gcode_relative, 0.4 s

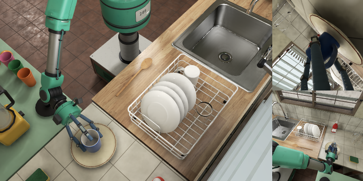R 573 -830 78, 98 -10 -16, -16 2 -99, 89. Camera 965 -937 1075, -36 36 -86, 75 66 -3

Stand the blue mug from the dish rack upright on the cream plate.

G91 G1 X-0.1 Y-0.2 Z-7.2 A-0.1 B-0.3 C-0.3 S60.5
